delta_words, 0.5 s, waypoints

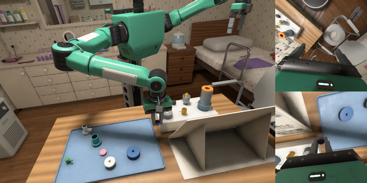R 53 461 470, 0 100 0, -99 0 -14, 22. L 506 165 824, 0 100 0, 78 0 62, 110. Base. Camera 579, -4 53 85, 100 8 0

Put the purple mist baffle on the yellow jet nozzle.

R right 128 up 65 away 142 tipaway 0 close 3 L right 1 tipaway 0 B500500500
